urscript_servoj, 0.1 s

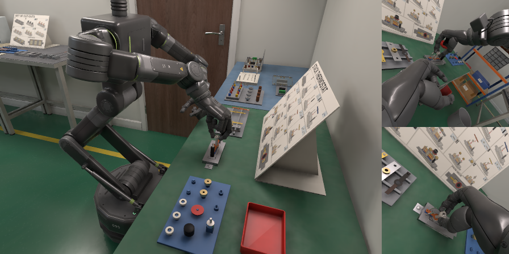R joints 107 56 -117 114 50 -63 72, 510 -267 59, 1 -13 -99, 100 -2 1, 11, tips 15 33 125, 24 58 126, 6 61 125, -10 41 60, -21 41 54. L joints 53 27 -80 104 75 -10 60, 368 -153 69, -42 -88 -21, -90 43 0, 19, tips 15 -23 125, 15 -71 125, 6 -44 74, -10 -40 66, -21 -39 60. Torso joints 252. Base. Camera 628 -962 491, -25 83 -50, 95 30 1
servoj([1.8709, 0.9729, -2.0381, 1.9954, 0.8662, -1.0918, 1.2496]) # right
rq_move(225) # right
set_thumb([0.015, 0.033, 0.125]) # right
set_index([0.024, 0.058, 0.126]) # right
set_middle([0.006, 0.061, 0.125]) # right
set_ring([-0.010, 0.041, 0.060]) # right
set_little([-0.021, 0.041, 0.054]) # right
servoj([0.9216, 0.4716, -1.3944, 1.8226, 1.3091, -0.1686, 1.0408]) # left
rq_move(203) # left
set_thumb([0.015, -0.023, 0.125]) # left
set_index([0.015, -0.071, 0.125]) # left
set_middle([0.006, -0.044, 0.074]) # left
set_ring([-0.010, -0.040, 0.066]) # left
set_little([-0.021, -0.039, 0.060]) # left
set_torso([0.252])
set_base([0.000, 0.000, 0.0000])

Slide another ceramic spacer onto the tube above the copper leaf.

servoj([1.8678, 0.9743, -2.0397, 1.9971, 0.8582, -1.0925, 1.2525]) # right
rq_move(255) # right
set_thumb([0.016, 0.040, 0.123]) # right
set_index([0.023, 0.054, 0.125]) # right
set_middle([0.006, 0.057, 0.124]) # right
set_ring([-0.010, 0.041, 0.059]) # right
servoj([0.9205, 0.4710, -1.3934, 1.8228, 1.3074, -0.1694, 1.0416]) # left
set_index([0.014, -0.071, 0.125]) # left
set_middle([0.006, -0.044, 0.075]) # left
set_ring([-0.010, -0.041, 0.066]) # left
set_base([0.000, 0.000, -0.0002])
